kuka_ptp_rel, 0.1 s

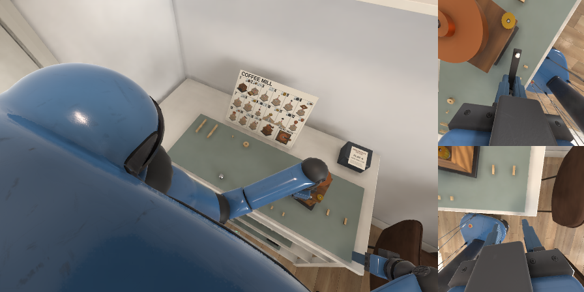R joints 20 -5 124 11 -108 -41, 415 -292 173, 23 11 -97, 43 -90 0, 47. L joints -30 13 100 0 -108 -35, 465 -10 158, 8 -5 -100, -91 -42 -6, 13. Torso joints 730. Base. Camera 82 47 882, 40 37 -84, 67 -74 0

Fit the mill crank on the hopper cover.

L: PTP_REL {A1 0.74, A2 1.31, A3 2.26, A4 0.31, A5 -1.78, A6 7.47}
L: GRIP(6.1)
